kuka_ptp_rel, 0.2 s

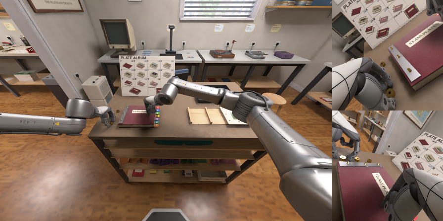R joints 73 31 -65 85 -118 51 -145, 638 111 42, 0 18 -98, 77 63 12, 0, tips 22 47 87, 20 44 131, 7 47 80, -11 44 72. L joints 80 85 -109 128 30 -46 92, 582 336 17, 0 0 -100, -100 0 0, 26, tips 15 -29 134, 26 -72 135, 6 -72 135, -11 -44 71. Torso joints 690. Base. Head 0 42. Camera 138 2 515, 74 0 -67, 0 -100 0

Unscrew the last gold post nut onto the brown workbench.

R: SET_index({index_x -0.1, index_y 0.4, index_z 0.9})
L: PTP_REL {A1 0.07, A2 0.06, A3 0.01, A4 0.07, A5 0.10, A6 -0.03, A7 -0.06}
L: GRIP(26.3)
